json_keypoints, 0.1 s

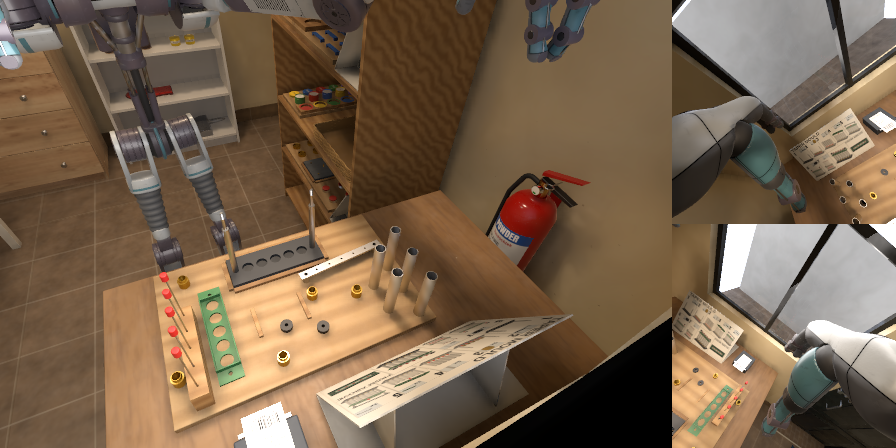R 675 -157 683, 0 0 -100, 100 0 0, 119, tips 21 -14 152, 30 130 154, 6 130 155. L 877 338 681, -4 7 -100, -98 17 5, 119, tips 21 14 152, 30 -130 154, 6 -130 154. Base. Camera 1170 -85 807, -58 40 -71, 53 85 4
{"right": {"points": [675.4, -157.0, 803.1, 605.9, -156.9, 683.1, 744.9, -156.6, 683.1], "thumb": [21.3, -13.6, 151.9], "index": [30.0, 129.6, 153.6], "middle": [5.7, 130.3, 154.5]}, "left": {"points": [881.7, 328.7, 800.2, 808.6, 349.5, 684.2, 945.3, 325.7, 677.0], "thumb": [21.4, 13.5, 151.9], "index": [29.9, -129.6, 153.6], "middle": [5.8, -130.1, 154.5]}, "base": [0.0, 0.0, 0.000]}

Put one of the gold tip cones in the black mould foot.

{"right": {"points": [675.4, -157.9, 803.4, 605.9, -157.8, 683.4, 744.9, -157.5, 683.3]}, "left": {"points": [881.5, 327.7, 801.0, 808.5, 348.6, 684.9, 945.3, 324.9, 677.9]}, "base": [10.8, 29.5, -0.045]}
